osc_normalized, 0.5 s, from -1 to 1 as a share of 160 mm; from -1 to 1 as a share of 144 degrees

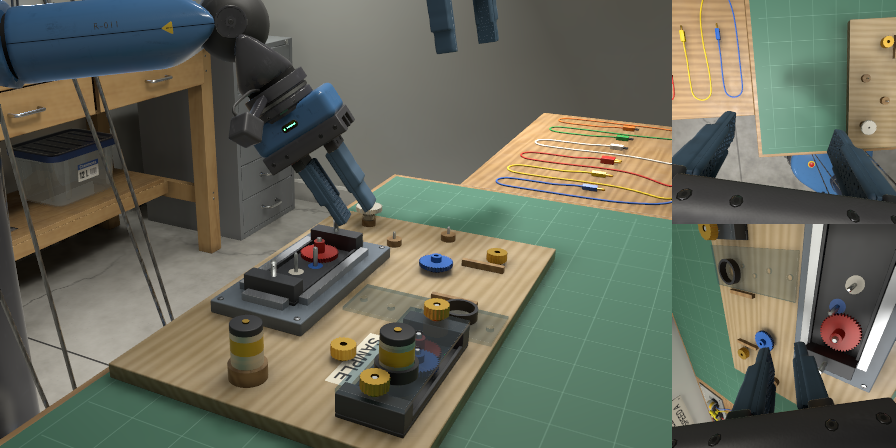R 456 -181 93, 56 -6 -83, -82 11 -56, 22. L 592 110 230, 19 -11 -98, -59 -80 -3, 94. Base. Camera 501 -938 370, -8 93 -37, 100 8 0

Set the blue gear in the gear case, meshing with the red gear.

[0.124, 0.015, -0.018, 0.215, -0.002, -0.262, 0.52, 0.000, 0.000, 0.000, 0.000, 0.000, 0.000, -1.00, 0.000, 0.000, 0.000]
